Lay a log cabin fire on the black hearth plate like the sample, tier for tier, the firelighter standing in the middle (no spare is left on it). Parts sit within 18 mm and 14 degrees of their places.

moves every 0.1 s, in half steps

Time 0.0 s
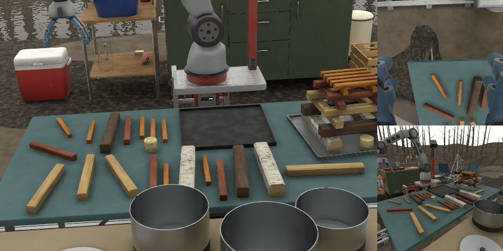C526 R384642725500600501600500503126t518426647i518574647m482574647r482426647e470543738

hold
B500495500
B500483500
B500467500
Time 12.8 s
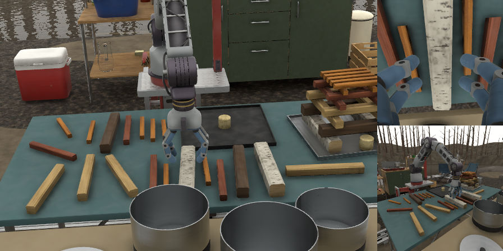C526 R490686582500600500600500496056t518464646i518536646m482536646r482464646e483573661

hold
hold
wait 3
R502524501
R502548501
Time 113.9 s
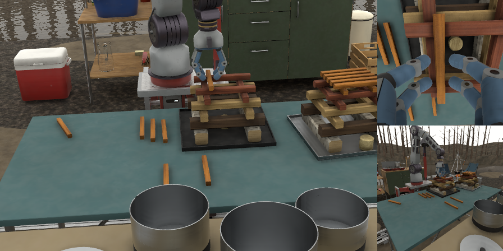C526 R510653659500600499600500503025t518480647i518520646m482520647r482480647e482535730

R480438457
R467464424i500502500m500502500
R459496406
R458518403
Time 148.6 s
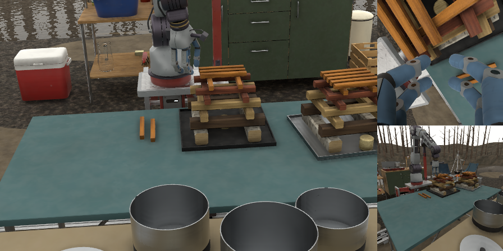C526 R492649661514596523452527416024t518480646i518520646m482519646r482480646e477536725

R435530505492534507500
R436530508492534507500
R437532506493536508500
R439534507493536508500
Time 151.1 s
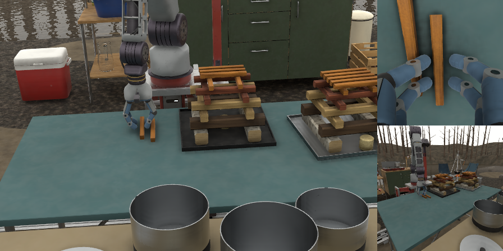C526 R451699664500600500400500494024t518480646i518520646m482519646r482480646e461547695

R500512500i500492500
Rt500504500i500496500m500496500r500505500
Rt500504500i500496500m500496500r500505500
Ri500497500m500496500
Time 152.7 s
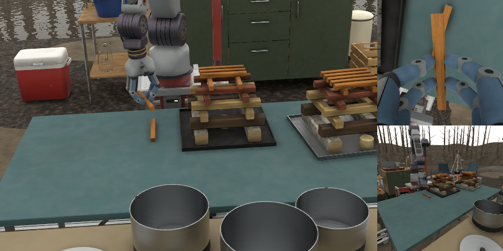C526 R458674663508600503408509461010t518487646i518513646m482514646r482488646e469538718

R546440491505464491500
R551442490507464492500
R555448487507464492500
R559452489508466490500
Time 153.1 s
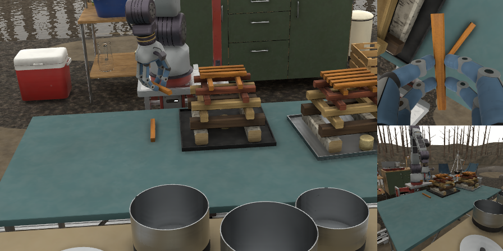C526 R468661661512599510423515438010t518487646i518513646m482514646r482488646e473536724

R561456488508466490500
R564458488507464492500
R567462487507464492500
R568466485508464493500
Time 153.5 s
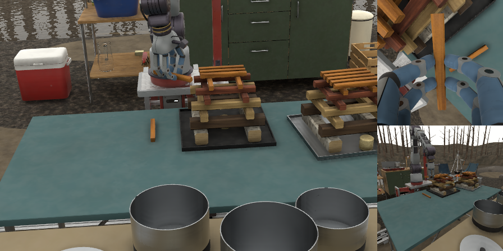C526 R482652659513597518443523421010t518487646i518513646m482514646r482488646e476536724

R571472484510466494500
R572474485507466495500
R574478486507464495500
R574482486509464496500
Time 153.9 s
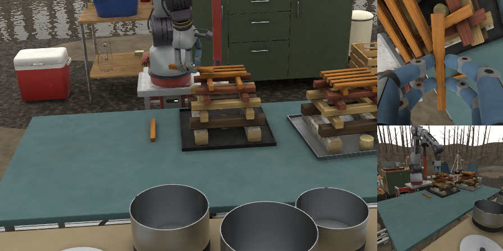C526 R498646656510596528466529411010t518487646i518513646m482514646r482488646e480537719

R575488485511464497500
R577492486511466497500
R577502486511466497500
R571512487508468498500
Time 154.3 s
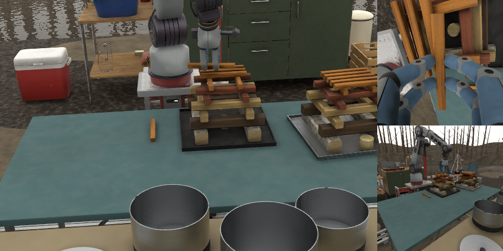C526 R514644653503593537491537408010t518487646i518513646m482514646r482488646e487541709

R554524489505476498500
R533530493504486497500
R515522497503494499500
R505508498500498500500
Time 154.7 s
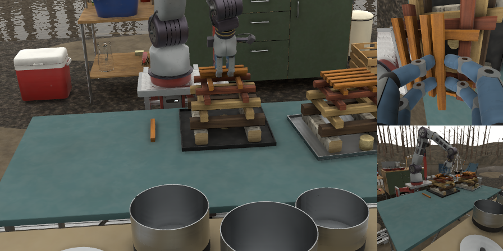C526 R522649652499592540503540408010t518487646i518513646m482514646r482488646e492544702

hold
hold
R499512502
R499524502500502500500t500507498i500489496m500489496r500511496
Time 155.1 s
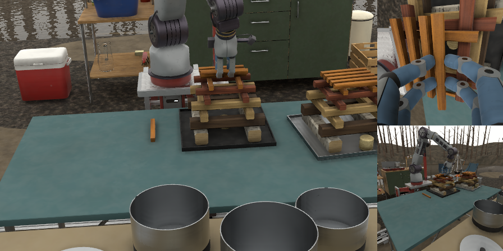C526 R522651652499592540503540408010t518487646i518513646m482514646r482488646e493544702

R500524500t500502499i500496499m500496499r500504499
R498514499t500499500i500501500m500501500r500499500
R500508500
R500502500i500501500m500501500
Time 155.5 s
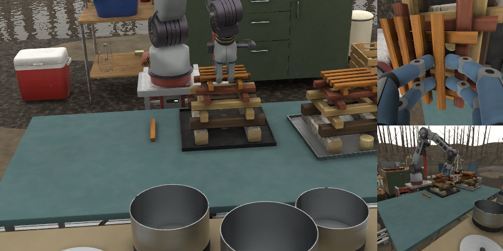C526 R522654652499592540502540408013t518485646i518514646m482515646r482486646e493545700

Rt500499500i500501500r500499500
Rt500498500i500503500m500503500r500498500
Rt500497500
Rt500499500m500501500
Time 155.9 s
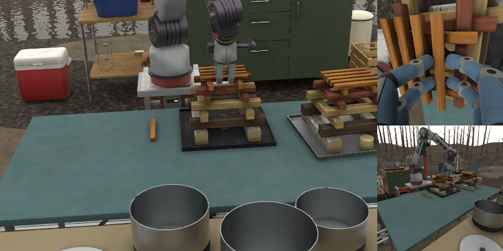C526 R522654652499592540502540408017t518483646i518516646m482517646r482484646e493545700

Rt500499500m500501500r500497500
Rt500499500i500501500m500501500
Ri500501500
hold
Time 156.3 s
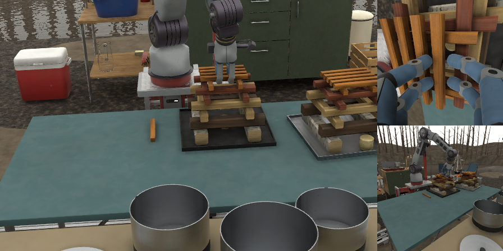C526 R522654652499592540502540408020t518482646i518518646m482518646r482482646e493545700

R500488500500502500500i500501500
R497458501498504499500
R490436501496510500500t500496500i500504500m500504500r500497500
R477434503493524501500r500496500
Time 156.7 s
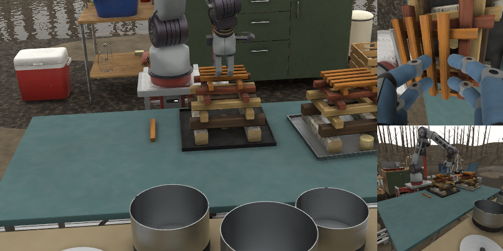C526 R521647652500592538499538408022t518481646i518519646m482519646r482481646e491543705

R460448505493532501500
R442468509493536501500
R433492509492536502500
R429506508491536504500
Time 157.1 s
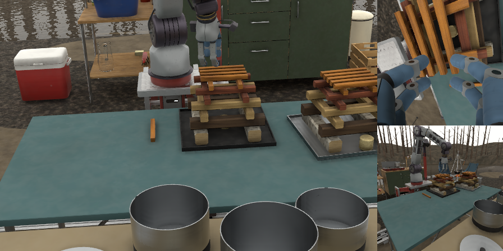C526 R510639653509594532475533409028t518478646i518522646m482522646r482478647e483538715

R431516509491536504500
R432524510491536504500
R435530510493534505500
R438534509492534507500
